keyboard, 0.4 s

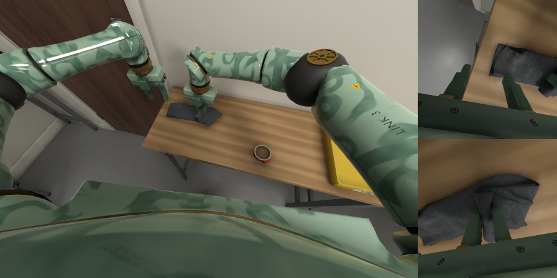R -30 471 375, 0 100 -1, 94 0 -33, 17. L -203 424 406, 8 100 0, 99 -8 -13, 54. Base. Camera 505, 0 89 45, 100 0 0

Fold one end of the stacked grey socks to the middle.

R> a1 f2 w1 q1 z14
